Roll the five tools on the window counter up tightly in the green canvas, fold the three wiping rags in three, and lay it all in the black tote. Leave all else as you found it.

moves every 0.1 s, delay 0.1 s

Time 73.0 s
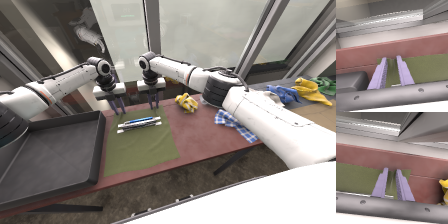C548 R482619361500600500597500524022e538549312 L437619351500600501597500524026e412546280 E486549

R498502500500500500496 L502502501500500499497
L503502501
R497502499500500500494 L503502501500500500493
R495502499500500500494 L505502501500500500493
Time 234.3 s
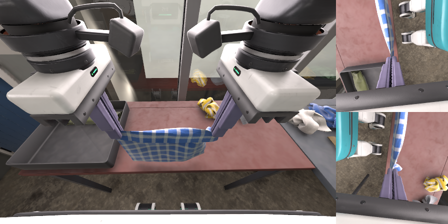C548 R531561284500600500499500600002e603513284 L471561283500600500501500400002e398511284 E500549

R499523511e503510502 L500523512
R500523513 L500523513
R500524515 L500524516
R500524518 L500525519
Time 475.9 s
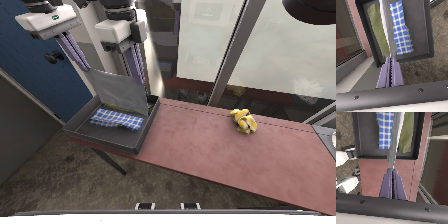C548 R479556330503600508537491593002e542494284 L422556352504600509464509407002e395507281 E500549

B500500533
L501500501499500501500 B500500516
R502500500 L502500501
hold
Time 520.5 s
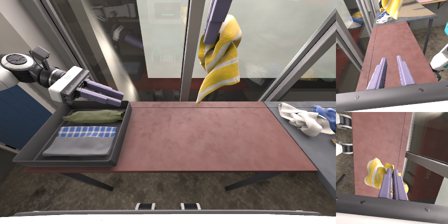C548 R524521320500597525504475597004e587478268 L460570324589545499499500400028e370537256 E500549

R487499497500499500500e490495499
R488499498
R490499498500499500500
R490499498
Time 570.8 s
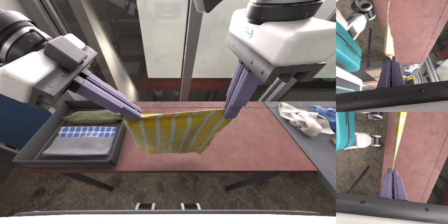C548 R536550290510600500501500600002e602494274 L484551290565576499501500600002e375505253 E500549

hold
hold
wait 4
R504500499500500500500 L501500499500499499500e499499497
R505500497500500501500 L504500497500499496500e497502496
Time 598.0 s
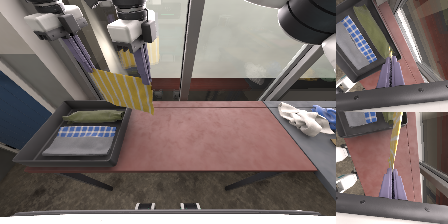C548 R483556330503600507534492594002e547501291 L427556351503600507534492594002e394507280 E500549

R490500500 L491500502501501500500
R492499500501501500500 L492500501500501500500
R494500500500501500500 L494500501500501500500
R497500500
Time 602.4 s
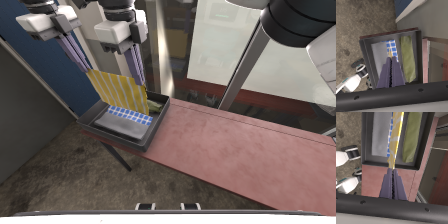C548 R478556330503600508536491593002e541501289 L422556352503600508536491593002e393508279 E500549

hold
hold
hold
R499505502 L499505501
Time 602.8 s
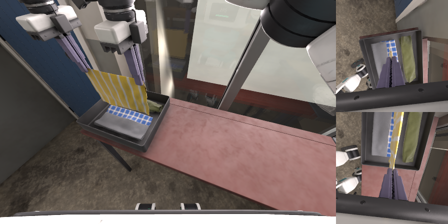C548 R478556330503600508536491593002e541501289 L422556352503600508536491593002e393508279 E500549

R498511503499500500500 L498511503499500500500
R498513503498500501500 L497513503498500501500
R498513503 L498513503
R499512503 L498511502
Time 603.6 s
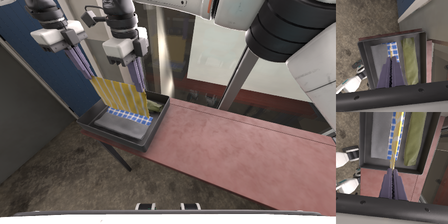C548 R477565332502600505535495593002e540506292 L421566353502600505536494593002e393512281 E500549

R499509500499500501500 L499509500498500501500
R499509499498500501500 L499509499
R499509498498500501500 L499509498498500501500
R499508497498500501500 L499508497498500501500
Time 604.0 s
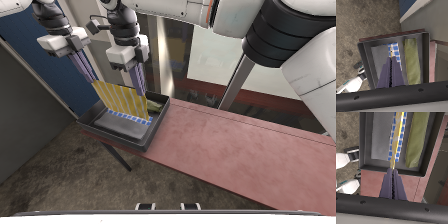C548 R476570332501600502535497593002e541509293 L420570353501600503536497593002e394513282 E500549

R499508496498500501500 L499508496498500501500
R499508495497500501500 L498508494498499501500
R498508494 L497508494497499500500
R497509492498500500500e500501500 L497509493497500500500
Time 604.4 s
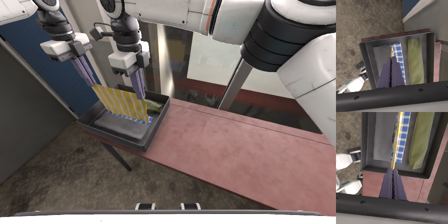C548 R476573330499600499536501593002e542511294 L420573351499600500535501594002e393515282 E500549

R497509491497500501500 L497509491497500501500
R496509490496500501500 L496509490497500502500
R496509489497500501500 L496510489497500501500e496500497
R495510488497500501500 L496511488497500501500
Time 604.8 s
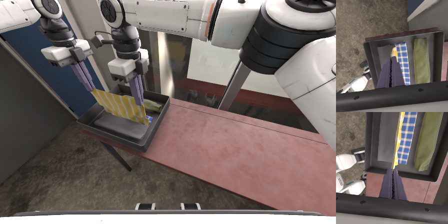C548 R474577326498600495536505593002e542512295 L418577347498600495536505593002e392516281 E500549

R496510488497500501500 L496509488497500501500
R496511488497500501500 L496510489497500501500
R496510489497500501500 L495511489497500501500
R496511489498500501500 L495511488
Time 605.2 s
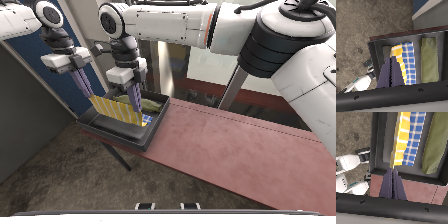C548 R472582321497600491536510593002e543515296 L416582342496600491535510593002e389517280 E500549

R496511489498500501500 L496511488498500501500
R496511488498500501500 L496511488497500501500
R496511488497500501500 L496511489497500501500
R496511489497500501500e500504501 L495511489
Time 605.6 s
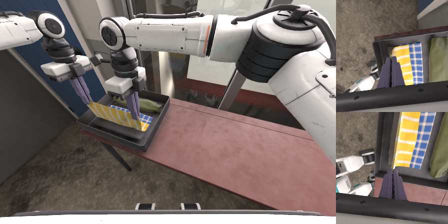C548 R470587316496599488535513593002e543517296 L414587337495599488536513593002e386519277 E500549

R495511489498500501500 L495511489498500501500
R496510489498500501500 L496511489497500501500
R496511489 L496510489
R496510490498500501500 L496510489498500500500
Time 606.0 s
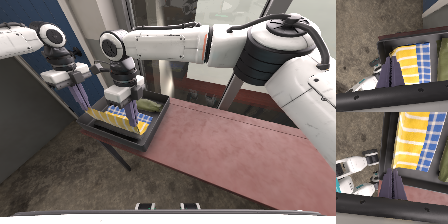C548 R468592311494599485536516592002e543520297 L412592332494599484535517592002e384521275 E500549

R496510489 L496510490
R496510490498500501500 L497510490498500501500
R497510490 L497510490
R497510490498500500500 L496510490498500501500
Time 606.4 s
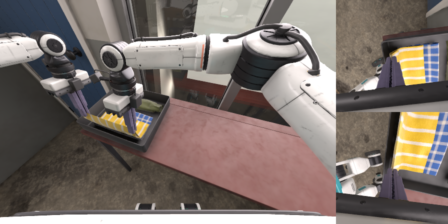C548 R467596306493598482535519592002e543522297 L411596328493598482535519592002e382523273 E500549

R496509490 L496509490
R497506494499500501500 L498506494
hold
hold
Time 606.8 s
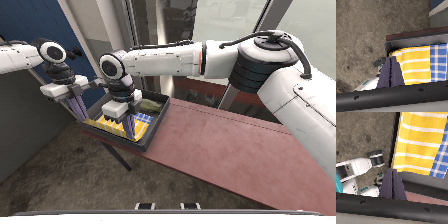C548 R465599303492598481535521591002e543524298 L410599325493598481535520591002e380525271 E500549

hold
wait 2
R502498504499500500500 L501498504499500500500e505495505
R503496507498500500500 L503496507498500501500
R504496508497500501500 L504496509497500501500
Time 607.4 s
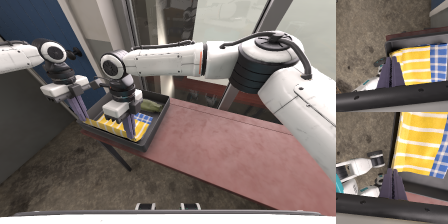C548 R466599304492598480535521591002e543525298 L410599325493598480535521591002e381524272 E500549

R503497508 L503497508497500501500
R503498509498500501500e501498500 L503498508498500501500
R503499509498500501500 L503499509499500501500
R503500508498500501500 L503500509498500501500
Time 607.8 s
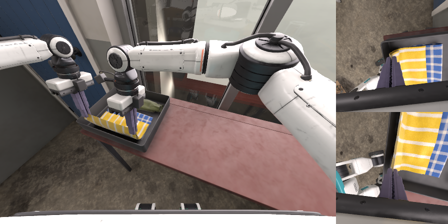C548 R467598308491597477535525590002e544525298 L411598329491597477535525590002e385523277 E500549

R503501508497500501500 L503501508497500501500
R503502508497500501500 L503502508497500501500
R503503508497499501500 L503503508497500501500
R503504508497500501500 L503504508498500502500
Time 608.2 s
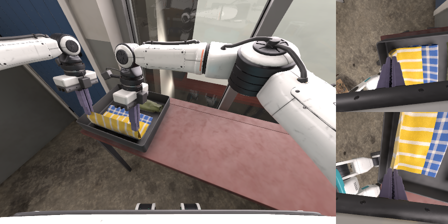C548 R469598311489596473534529589002e544527298 L413598333490596473534529589002e390523282 E500549

R503504508497500501500 L502504508498500502500
R503504508 L502504508497500501500
R503505508498500501500 L503505508
R503506508 L503506509498500501500
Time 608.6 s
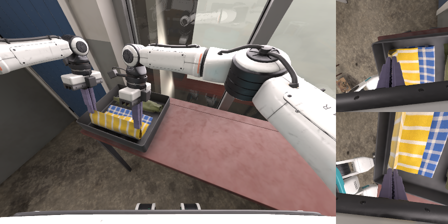C548 R470600315488594469533533588002e543530298 L414600336488594469534533588002e396525287 E500549

R503507508498500501500 L503507509498500501500
R503508509498500500500 L503508509498500501500
R503508509498500500500 L503508508498500501500
R503508509498500501500 L503509509
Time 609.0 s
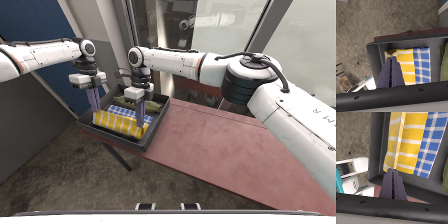C548 R471603319487593466533536587002e541534298 L415603340487593466533536587002e403528292 E500549

R504509509498500501500 L504510509499501501500
R503510509 L503509509498501501500
R503510507499500500500 L503509508
R503508506 L502509506
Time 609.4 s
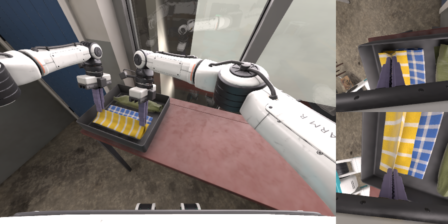C548 R473607322486592464533539586002e538537297 L417607344486592463533539586002e411532296 E500549

R502507505 L502508505500500501500
R501507504 L501506504
R501506503 L501505503
hold
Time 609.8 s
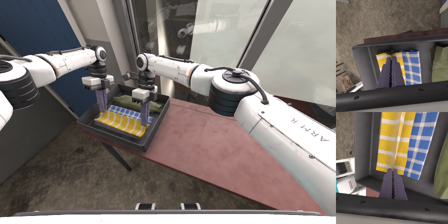C548 R474610325486592463533540586002e535540296 L418610346486592463533540586002e416536298 E500549

hold
R500500500 L500500500
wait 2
R500500500
hold
R500501500 L500501500
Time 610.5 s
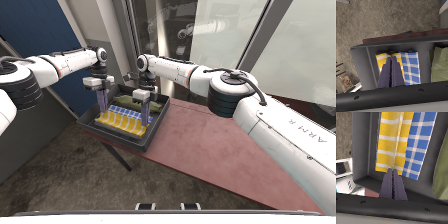C548 R474611325486592463533539586002e535540296 L418611347485592463533540586002e417536298 E500549

R500502501 L501502501
R500502501500500500510 L501502501501500499510
R500501500500500500506 L500501500501500499507
R500499499500500500514 L499499499500500500514
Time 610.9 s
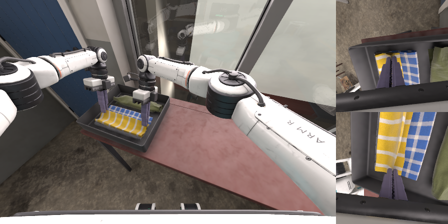C548 R474611325486592463533539586002e534541296 L418611347486592464533539586002e417536298 E500549

R500499498 L499499499
R500499499 L499499499
hold
hold
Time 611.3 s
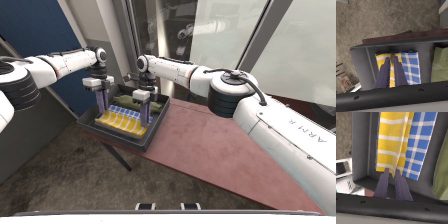C548 R474611325486592463533539586016e535541296 L418611346486592464533539586016e416536298 E500549

hold
R500500500501500500500 L501499500
R500499501502500499500 L501499502502500499500
R501497504502500499500 L502498504503500499500
R502496505503500499500 L501497505503500499500
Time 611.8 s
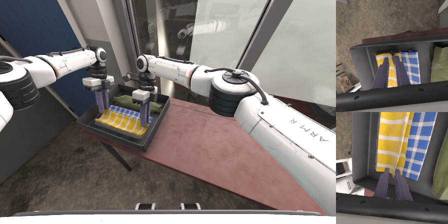C548 R474611325487593464533538586016e536540296 L418611347486593465533538586016e415535297 E500549

R503496506503500499500 L502496506502500499500
R503496507502500499500 L503495506502500499500
R502496506502500499500 L503496506503500499500
R502496505503500499500 L502496505503500499500
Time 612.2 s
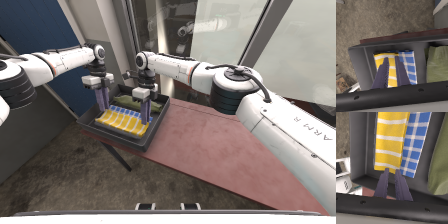C548 R475609328488594468534534588016e536538297 L419609349488594468534534588016e415534297 E500549

R502495506504500499500 L502495505503500499500
R502494506503500499500 L502494506503500499500
R502494505503500499500 L501494505503500499500
R501493503503500499500 L501493504503500499500
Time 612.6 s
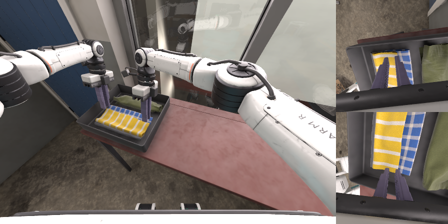C548 R476607330490596472534529589016e537536297 L420607352489596472534530589016e413533297 E500549

R501492502504500498500e504488501 L501492502504500498500e488489493
R500490501505500498500 L500490501506500498500
R500488500506500498505 L499488500506499498505
R500486500507500498500 L500486500506499497500
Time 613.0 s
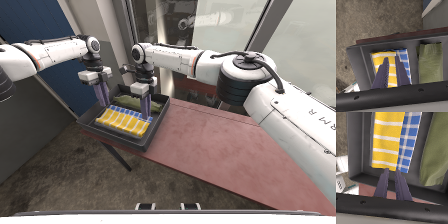C548 R476603331492597478535523591016e539532297 L420603353491597479535523591016e408528294 E500549

R500484500506500498500 L500484500506500497500
R500482499506500498500 L500482499506500497500
R500481499506500497508 L500480499506500498514
R499479499506500497500 L500479499507500498500
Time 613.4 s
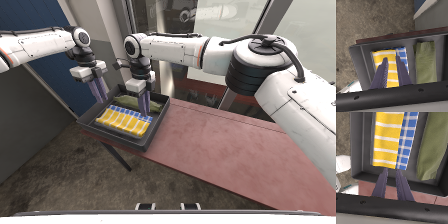C548 R476596331495599488535513593021e542525298 L420596353496599488535513593021e400524289 E500549

R499477498506500498500e501479496 L500477499507500497500
R500476498506500498500 L499476498506500497500
R500481499505500498500 L499481498504500498500
R499491499
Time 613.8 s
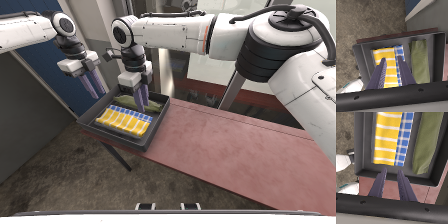C548 R476586330499600498536502593030e543516296 L420586352499600499535502593030e393520283 E500549

L500499500500500500500
hold
hold
R506492497500498500514 L499492494500499500513e497492495
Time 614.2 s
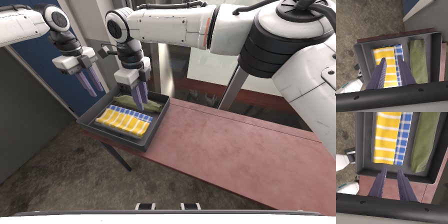C548 R476584330500600500536500593030e542515295 L420584352500600500536500593030e392519282 E500549

R512484495500497500527 L498484489500498500526
R516481493500497500500 L498481485500497500500
R517483492500497500540 L498483484500497500540
R518484491500497500500 L498484484500497500500
